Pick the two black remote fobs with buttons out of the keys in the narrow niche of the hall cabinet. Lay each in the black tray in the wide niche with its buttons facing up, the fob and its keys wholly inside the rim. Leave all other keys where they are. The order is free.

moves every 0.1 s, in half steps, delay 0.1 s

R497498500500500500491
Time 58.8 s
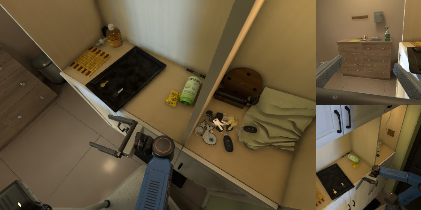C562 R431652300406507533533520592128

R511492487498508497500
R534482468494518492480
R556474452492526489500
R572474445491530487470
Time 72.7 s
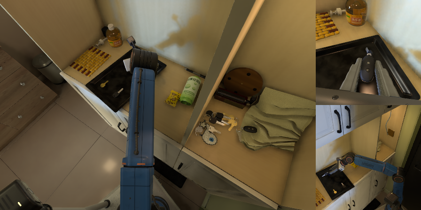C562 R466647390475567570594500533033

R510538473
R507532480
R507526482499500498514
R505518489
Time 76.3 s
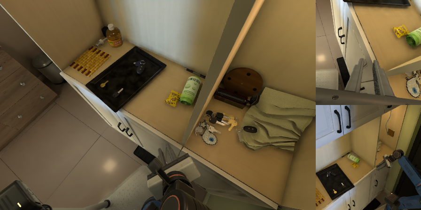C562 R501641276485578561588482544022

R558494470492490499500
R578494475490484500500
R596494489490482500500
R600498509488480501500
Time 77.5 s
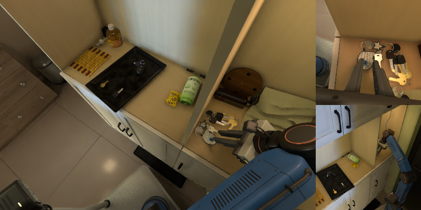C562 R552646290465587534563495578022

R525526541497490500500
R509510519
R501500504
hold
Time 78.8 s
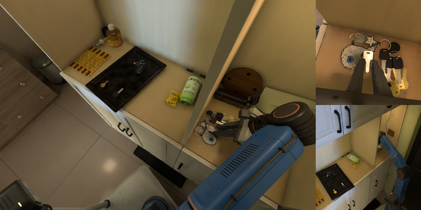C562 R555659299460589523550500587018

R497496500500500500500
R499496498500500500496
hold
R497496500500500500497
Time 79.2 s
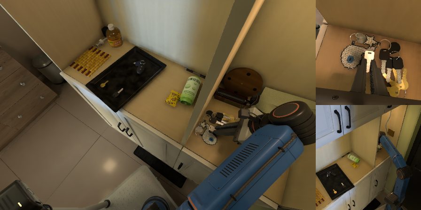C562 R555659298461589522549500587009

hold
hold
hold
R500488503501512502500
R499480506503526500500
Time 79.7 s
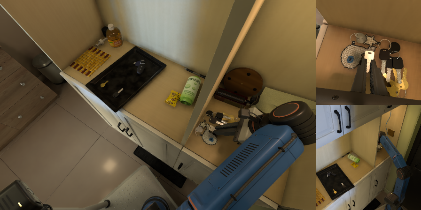C562 R555659298461589522549500587009

R499478506503534500500
R499482508504538502500
R503490510504538502500
R503494508504538502500
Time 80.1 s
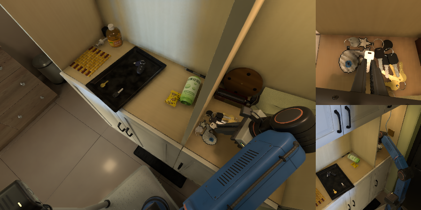C562 R556655300466588532568500573009

R503500508504538502500
R502508506504538502500
R501510504504532502500
R502510503503526500506
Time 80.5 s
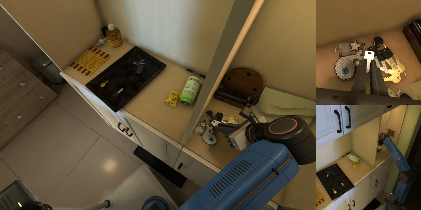C562 R557656302475587543586500551009

R501506502500516500500
R497500500500506500500
hold
hold
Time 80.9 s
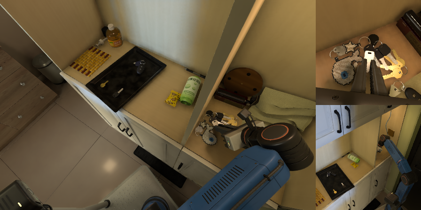C562 R557658302480586547592500540009

hold
hold
hold
R508476497495492494500
R518460494489482485500
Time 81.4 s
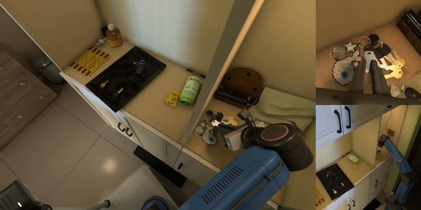C562 R557658302480586547592500540015

R526464496486476481500
R529474496485474479527
R529482496485472479500
R529484496485472479500
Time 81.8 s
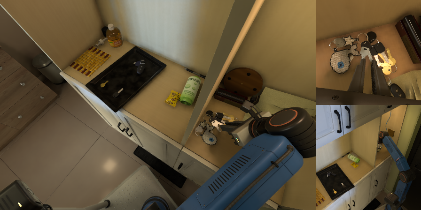C562 R563652301484592536584493554015

R530488498482474479500
R530490498482474479500
R532492496482472479500
R532494496482472479500
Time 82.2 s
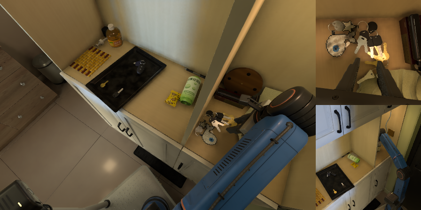C562 R570650300494598521569489571042

R533496498482474479500
R530496498482474479500
R530498498482472479500
R534498500482472479500
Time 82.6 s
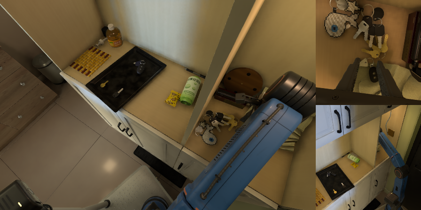C562 R578649299508600506549491587042

R536500498483474480500
R536502498483474480500
R532504499484478482500
R529506499487484485500
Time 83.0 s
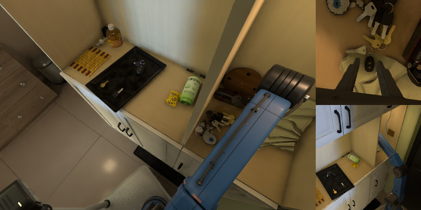C562 R586650299520598497531496595042

R517502500492490493500
R506498501498496497500
hold
hold
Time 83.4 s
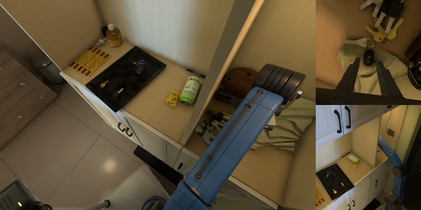C562 R590651299527596493523501597042

R499514498
R502532499
R503534498
R502524499501502502500
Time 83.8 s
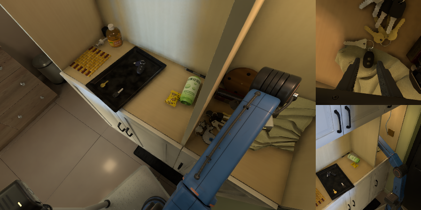C562 R590655299527596493523500597042

R499510498
R497502500502500499497
hold
R497496500500500500504
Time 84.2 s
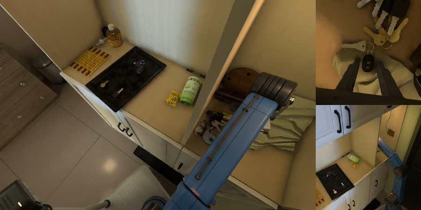C562 R591659299527596494524500597042

hold
R499496498500500500493
hold
R497496500500500500493
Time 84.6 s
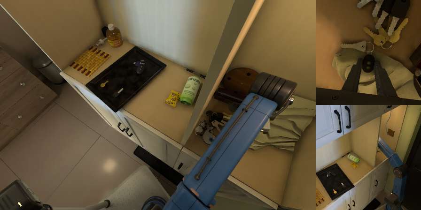C562 R591659299527596494524500597029

hold
R497498500500500500493
R499496498500500500504
hold
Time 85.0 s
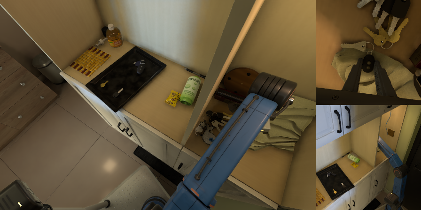C562 R591659299527596494524500597028

hold
hold
hold
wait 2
R497470500502500496500
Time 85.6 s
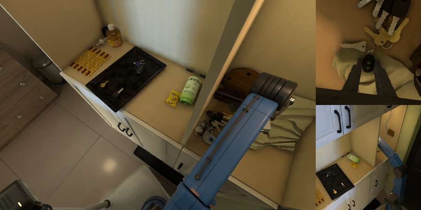C562 R591659299526596494524500597028

R495440496505500494500
R490422490507500492500
R487420482507500492500
R484426475507500492500
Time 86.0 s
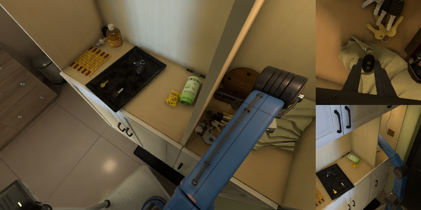C562 R590647298531595497524495597028

R482438471505500494500
R487464482
R494486495500500497500
hold
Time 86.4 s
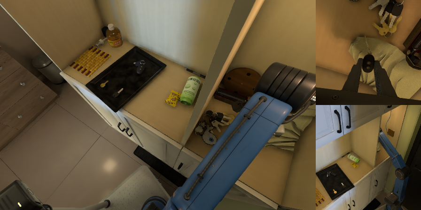C562 R587637293534594500523491597028

hold
hold
hold
hold
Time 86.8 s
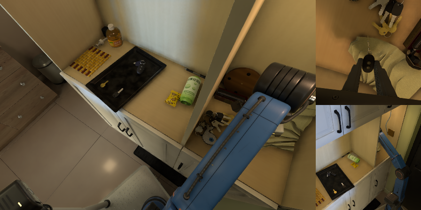C562 R587637294535594500523491597028

R472476478504492499500
R445456458509482496500
R426448443514476495500
R422460441514472495500
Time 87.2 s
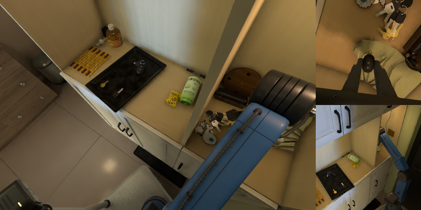C562 R578630286536593510512485598028

R416466440512472493500
R410470442512472493500
R405476448512474493500
R401480453511474495500
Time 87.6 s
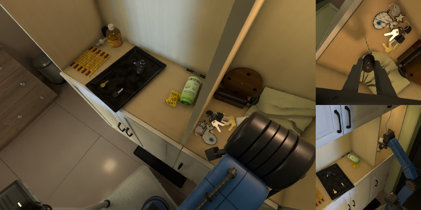C562 R562625275537589524493477597028

R397484461508474494500
R393486469508474494500
R389488480507472492500
R390492491505472494500
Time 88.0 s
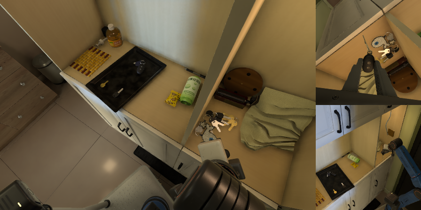C562 R537622267536585539470471591028

R405496505505474496500
R420498516503478498500
R427498521502480496500
R429498532502480496500
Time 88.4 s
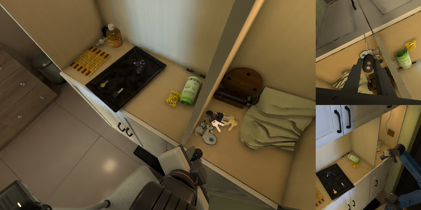C562 R519622269533582546454471584028

R433498541500480497500
R437500546500480497500
R433500561499478496500
R429498579499474496500
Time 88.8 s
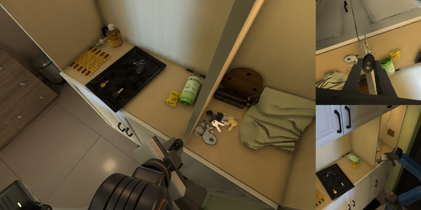C562 R507622277529581551443472577028

R429498596498472494500
R434496600498474494500
R441496602496476495500
R447494603496476495500
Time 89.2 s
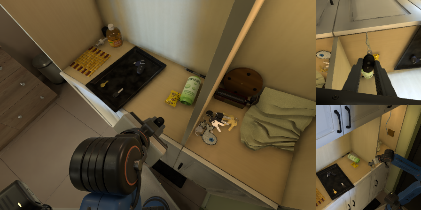C562 R493622297523581554428477565028

R452494604498478494500
R455496605498478494500
R455498605496478495500
R457502603494478495500
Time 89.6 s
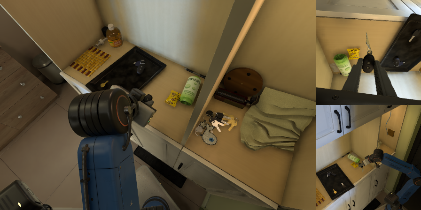C562 R483622319517582555417482553028

R455508602494476495500
R454516600496474495500
R456526596496474495500
R458536592494474495500
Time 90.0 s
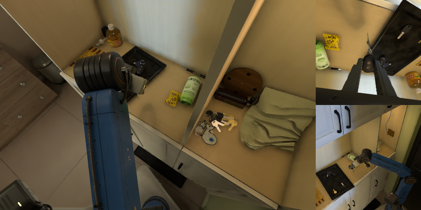C562 R474625342510584553408488538028

R462550587492476496500
R460560581493478498500
R459552577494482499500
R458538575492490499500
